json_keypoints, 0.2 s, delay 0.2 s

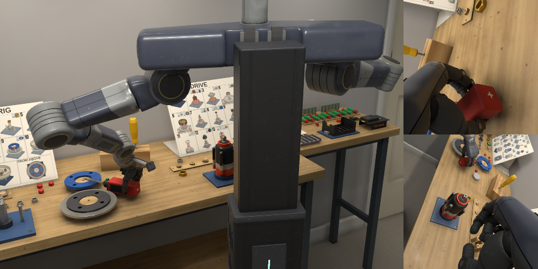R 477 -189 305, -1 -1 -100, -9 100 -1, 7, tips 18 31 106, 18 63 108, 6 44 74, -10 40 66, -21 39 59. L 363 356 43, 15 31 -94, -89 45 0, 35, tips 15 -21 124, 25 -71 125, 7 -72 125, -10 -41 58, -21 -40 53. Base. Camera -1024 219 743, 93 -8 -36, -9 -100 -2
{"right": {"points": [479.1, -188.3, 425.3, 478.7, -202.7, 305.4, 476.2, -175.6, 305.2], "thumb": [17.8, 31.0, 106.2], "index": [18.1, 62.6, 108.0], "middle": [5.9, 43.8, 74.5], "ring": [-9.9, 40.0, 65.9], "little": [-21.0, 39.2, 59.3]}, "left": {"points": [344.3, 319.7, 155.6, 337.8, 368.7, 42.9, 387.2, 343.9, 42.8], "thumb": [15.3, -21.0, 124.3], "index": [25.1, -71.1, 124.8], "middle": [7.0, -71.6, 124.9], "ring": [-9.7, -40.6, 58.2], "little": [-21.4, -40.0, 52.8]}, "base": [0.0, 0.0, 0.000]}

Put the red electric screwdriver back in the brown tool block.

{"right": {"points": [478.7, -188.9, 425.4, 478.3, -203.0, 305.5, 475.9, -176.1, 305.4], "thumb": [17.6, 30.4, 106.7], "index": [18.1, 62.4, 108.0], "middle": [5.8, 43.1, 73.7], "little": [-20.9, 39.1, 59.3]}, "left": {"points": [343.6, 318.9, 200.3, 344.1, 364.8, 87.7, 380.1, 346.6, 87.6], "thumb": [20.4, -67.9, 103.1], "index": [21.4, -46.5, 116.8], "middle": [5.4, -48.5, 114.8], "ring": [-9.9, -41.4, 56.6], "little": [-21.1, -40.3, 52.5]}, "base": [-0.1, 0.2, 0.000]}
